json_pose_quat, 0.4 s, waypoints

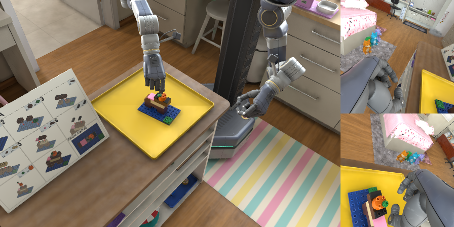R 562 32 150, 4 2 -100, 55 83 4, 12, tips 17 27 106, 17 66 108, 6 43 74, -10 41 66, -21 39 59. L 449 309 165, 47 -67 -58, -82 -58 -1, 4, tips 17 -33 106, 18 -61 108, 7 -43 74, -10 -41 66, -22 -40 59. Base. Camera 1109 572 916, -49 -42 -77, -68 73 3
{"right": {"position": [0.562, 0.032, 0.150], "rotation": [0.014, 0.288, 0.957, 0.016], "gripper": 0.012, "thumb": [0.017, 0.027, 0.106], "index": [0.017, 0.066, 0.108], "middle": [0.006, 0.043, 0.074], "ring": [-0.010, 0.041, 0.066], "little": [-0.021, 0.039, 0.059]}, "left": {"position": [0.449, 0.309, 0.165], "rotation": [0.209, 0.788, -0.410, 0.410], "gripper": 0.004, "thumb": [0.017, -0.033, 0.106], "index": [0.018, -0.061, 0.108], "middle": [0.007, -0.043, 0.074], "ring": [-0.010, -0.041, 0.066], "little": [-0.022, -0.040, 0.059]}, "base": [0.000, 0.000, 0.000]}

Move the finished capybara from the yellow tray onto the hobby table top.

{"right": {"position": [0.560, 0.025, 0.150], "thumb": [0.018, 0.027, 0.106], "ring": [-0.010, 0.040, 0.065]}, "left": {"position": [0.449, 0.312, 0.165], "rotation": [0.211, 0.785, -0.412, 0.411], "index": [0.019, -0.061, 0.107], "ring": [-0.010, -0.040, 0.066], "little": [-0.021, -0.040, 0.059]}, "base": [0.002, 0.007, -0.001]}
